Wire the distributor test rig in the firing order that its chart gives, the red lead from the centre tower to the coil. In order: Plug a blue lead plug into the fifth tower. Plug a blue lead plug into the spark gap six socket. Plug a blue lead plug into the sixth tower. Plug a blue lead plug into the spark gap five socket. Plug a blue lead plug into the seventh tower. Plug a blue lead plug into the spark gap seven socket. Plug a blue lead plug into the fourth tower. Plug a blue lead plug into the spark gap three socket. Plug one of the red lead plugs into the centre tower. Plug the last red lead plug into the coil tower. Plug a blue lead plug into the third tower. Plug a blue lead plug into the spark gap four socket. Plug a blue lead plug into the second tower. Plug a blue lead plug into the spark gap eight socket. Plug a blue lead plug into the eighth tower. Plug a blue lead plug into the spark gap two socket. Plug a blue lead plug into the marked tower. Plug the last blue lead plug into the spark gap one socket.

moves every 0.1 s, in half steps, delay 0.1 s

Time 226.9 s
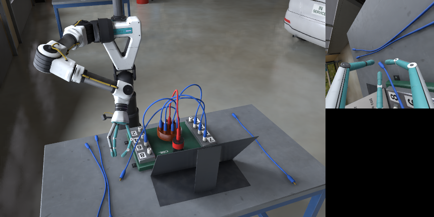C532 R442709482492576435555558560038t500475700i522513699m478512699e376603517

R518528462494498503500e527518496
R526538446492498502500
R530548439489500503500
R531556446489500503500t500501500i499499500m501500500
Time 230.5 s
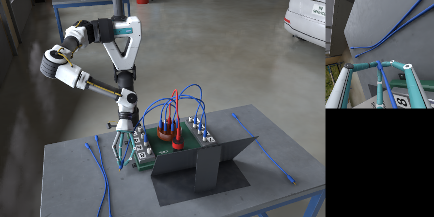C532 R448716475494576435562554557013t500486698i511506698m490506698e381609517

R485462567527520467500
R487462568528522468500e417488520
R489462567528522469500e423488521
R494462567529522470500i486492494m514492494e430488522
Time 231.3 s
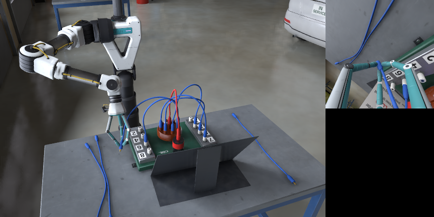C532 R447704500512592463588507546012t500486698i511506698m490506698e355605523

R528460558533524477500
R536460551533524477500
R543460548535524478500
R547462543535524478500
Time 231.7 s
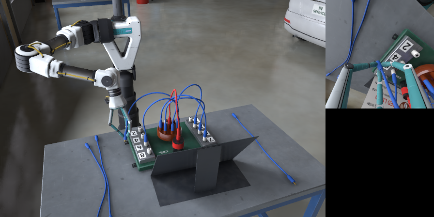C532 R451699508519595476593490535012t500486698i511506698m490506698e352606524

R551462541534524479500
R554464540535524480500
R555470538534524482500
R552478534531522485500
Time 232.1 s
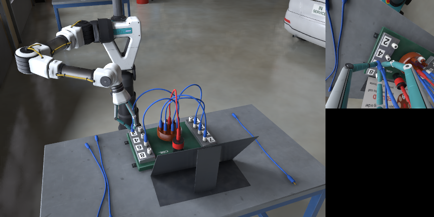C532 R460693516528596492595474518012t500486698i511506698m490506698e352608524

R547494527524516488500
R542510520515510492500e514516494
R530518511509506496500
R521520507
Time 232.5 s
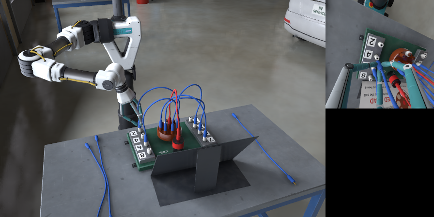C532 R467693520534594501594466506012t500486698i511506698m490506698e355611523

hold
hold
hold
hold
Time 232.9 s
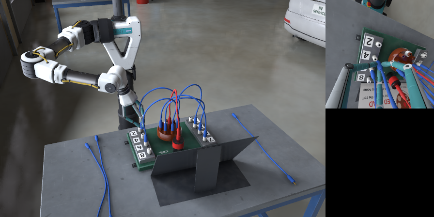C532 R469695521534594502594466504012t500486698i511506698m490506698e357612522

R501506503496500498500
R503514504496500500500
R502520505494502499500
R504520505494502499500
R504518502
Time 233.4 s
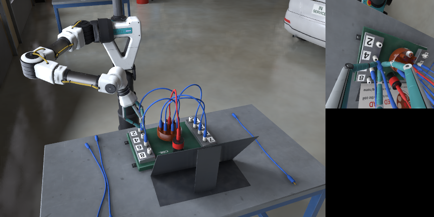C532 R469697521535594500594465505012t500486698i511506698m490506698e357613522

R504516500
R507514499
R507514499
R506512501
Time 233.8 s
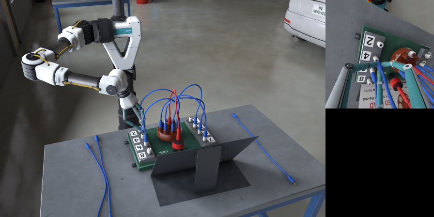C532 R470700520535594498594465505012t500486698i511506698m490506698e358615522

R504512502
hold
hold
hold
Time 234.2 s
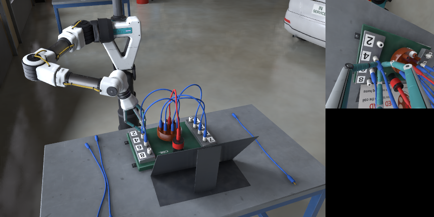C532 R470701520535594498594465505012t500486698i511506698m490506698e358615522

hold
hold
hold
R499502502500500496500
R497502501500500491500t500517494i476487489m523487489
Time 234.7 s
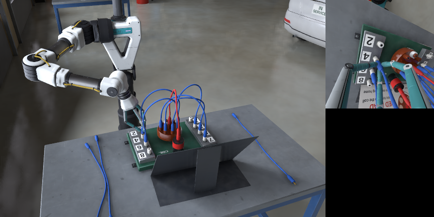C532 R470702520535594498594465505012t500486698i511506698m490506698e359615522

R496502500t500524490i468482483m532482483
R497502501501500494500t500525490i467482482m533482482
R501508503i467481482m533481482
R503516504t500523491
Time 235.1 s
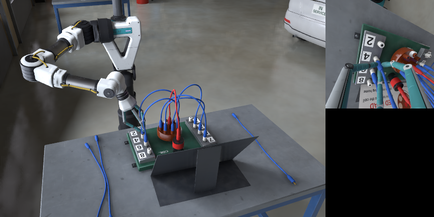C532 R470702520539592499592461505011t500488697i510507697m491506698e355616524

R501522503
R501524503
R501528503
R501530503
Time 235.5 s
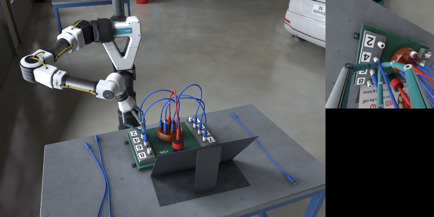C532 R470703520540592499592460505011t500489696i510508697m491507698e355618524

R502526501
Rt500523491i469480483
R502514501
R504506502
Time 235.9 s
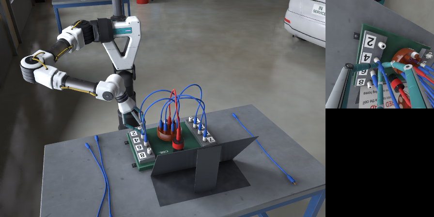C532 R470705520540592499592460505011t500490696i510508697m491508698e355619524

R504500502
R504494502
R504494502
hold
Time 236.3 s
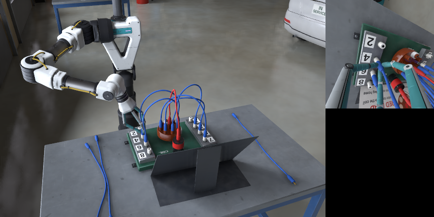C532 R470704520539592499592461505011t500489696i510508697m491507698e355618524

hold
R503498504t500518493i476486489m525485488
Rt500506498i491495497m509495497
R504500502t500499500i500501500m500501500
R501498503t500499500i501501500m499501500
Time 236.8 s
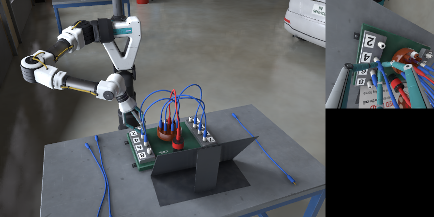C532 R470704520539592499592461505015t500486697i512508698m489508699e355618524

R492492502t500499500i501501500m499501500e484490505
R479482500
R459470501500498500500
R438464501501496503500t500496503i503500501m498499501
R424470503505490507500m496500501
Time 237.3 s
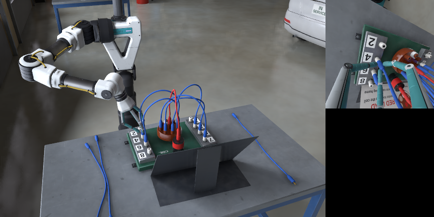C532 R467702520539592499592461505019t500486697i514510699m488509699e352616525

R421484504510482512500
R423502504516474517500m498501500
R426516506518466521500
R426528508522462523500
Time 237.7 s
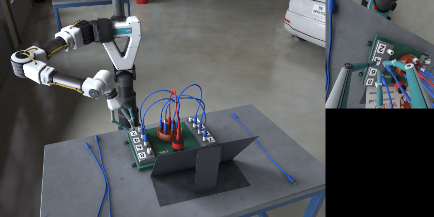C532 R454699520534594506593465511024t500482700i516509699m484509700e343614529

R426532511523460521500
R425534510525460520500
R425534510525460520500
R425534510526462519500
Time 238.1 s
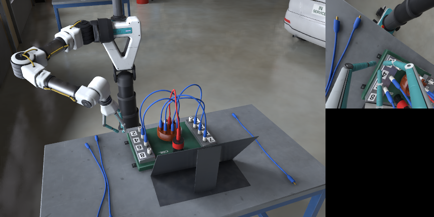C532 R440704522520595524593474527024t500482700i516509699m484509700e343616529

R426534511527462517500e518510491
R425536510531462514500e517516493
R425536510532462512500
R425536510533462511500
